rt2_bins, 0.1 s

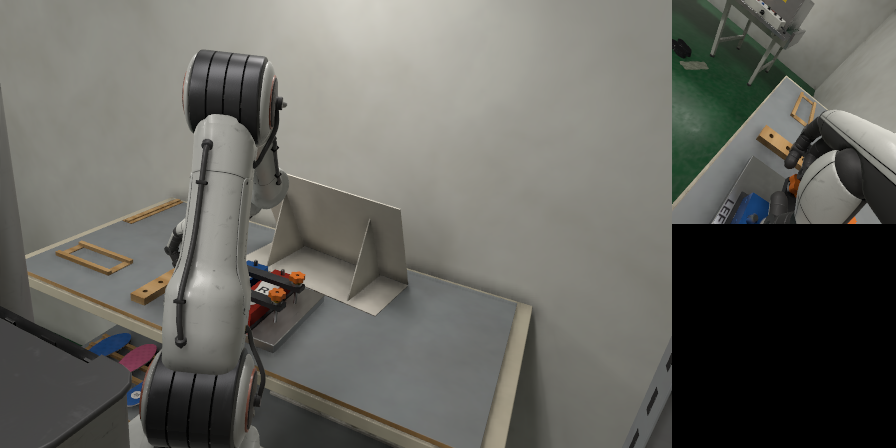R 468 353 88, 1 3 -100, -5 100 3, 22, tips 25 37 155, 24 97 157, 9 62 105, -14 57 94, -30 56 85. Base. Camera -322 -315 683, 84 37 -39, 45 -89 11

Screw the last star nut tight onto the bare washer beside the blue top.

0 137 130 128 128 128 128 214 128 128 128 128 128 128 128 128 128 128 128 128 128 128 128 128 128 128
